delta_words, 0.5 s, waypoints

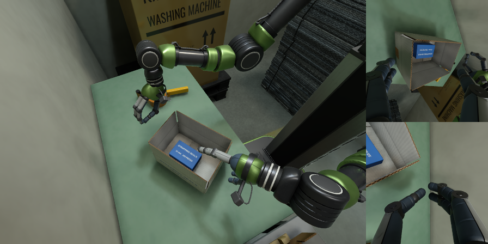R -179 518 358, -44 70 -56, -62 -69 -37, 4, tips 0 -11 145, 12 11 147, -12 10 146. L 82 490 166, -47 79 39, -69 -61 40, 126, tips 0 72 146, 12 -71 147, -12 -71 147. Base. Camera 1553, -4 84 55, 100 5 0

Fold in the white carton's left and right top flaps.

R right 4 down 28 away 1 tipaway 4 ccw 22 tipleft 2 open 1t500500500i500500500m500500500 L left 5 down 2 away 3 tipaway 0 close 1t500500500i500500500m500500499 B500500500
